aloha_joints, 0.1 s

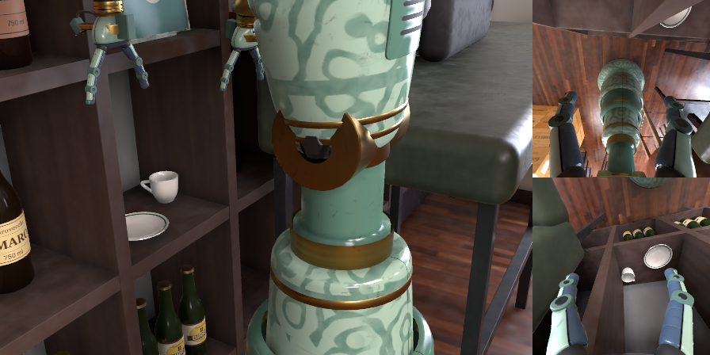R joints 9 56 -12 121 -129 95 129, 330 -279 843, 15 -3 -99, 13 99 -1, 83, tips 0 -50 96, 0 49 97. L joints 79 27 -88 115 -104 92 -3, 325 18 891, 0 0 -100, 0 -100 0, 83, tips 0 50 96, 0 -49 97. Torso joints 366. Camera -261 565 1072, 50 -78 -37, -84 -53 -2
[1.384, 0.474, -1.528, 2.009, -1.823, 1.600, -0.044, 1.00, 0.000, 0.050, 0.096, 0.000, -0.049, 0.097, 0.165, 0.977, -0.217, 2.117, -2.248, 1.660, 2.260, 1.00, 0.000, -0.050, 0.096, 0.000, 0.049, 0.097, 0.366]

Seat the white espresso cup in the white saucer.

[1.379, 0.479, -1.530, 2.044, -1.825, 1.606, -0.016, 1.00, 0.000, 0.050, 0.096, 0.000, -0.049, 0.097, 0.149, 0.959, -0.224, 2.148, -2.298, 1.644, 2.311, 1.00, 0.000, -0.049, 0.096, 0.000, 0.049, 0.097, 0.366]
